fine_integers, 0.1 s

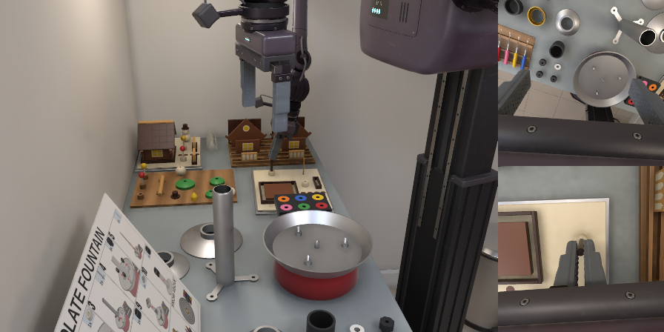R 211 -376 80, 26 -8 -96, -27 -96 0, 6. L 473 169 427, 0 0 -100, 0 -100 0, 110. Base. Camera 741 804 665, -32 -84 -43, -93 36 0
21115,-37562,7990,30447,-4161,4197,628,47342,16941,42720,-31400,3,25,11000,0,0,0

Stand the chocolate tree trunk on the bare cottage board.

21127,-37587,7316,30448,-4160,4200,377,47347,16940,42714,-31416,2,31,11000,-20,-1,-1
